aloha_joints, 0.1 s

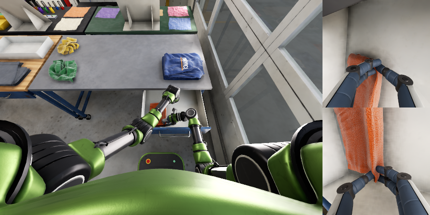R joints -3 -8 94 69 -85 86, 406 -34 698, 2 48 -88, 1 -88 -48, 1, tips 0 -11 145, 12 7 146, -12 7 147. L joints -33 28 58 5 -71 115, 595 -40 706, 23 46 -86, 2 -89 -47, 0, tips 0 7 144, 12 2 144, -12 -7 146. Torso joints 561. Base. Head 0 62. Camera 97 -1 1547, 47 0 -88, 0 -100 0
[-0.576, 0.494, 1.017, 0.089, -1.233, 2.014, 0.00, 0.000, 0.007, 0.144, 0.012, 0.002, 0.144, -0.012, -0.007, 0.146, -0.057, -0.145, 1.635, 1.202, -1.477, 1.498, 0.01, 0.000, -0.011, 0.145, 0.012, 0.007, 0.146, -0.012, 0.007, 0.147, 0.561, 0.000, 0.000, 0.000, 0.000, 1.083]

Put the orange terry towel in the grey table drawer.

[-0.603, 0.541, 0.920, 0.059, -1.196, 2.042, 0.00, 0.000, -0.016, 0.131, 0.012, 0.015, 0.137, -0.012, 0.012, 0.136, -0.007, -0.142, 1.606, 1.219, -1.516, 1.455, 0.00, 0.000, 0.012, 0.131, 0.012, -0.012, 0.136, -0.012, -0.013, 0.136, 0.561, 0.000, 0.000, 0.000, 0.002, 1.083]
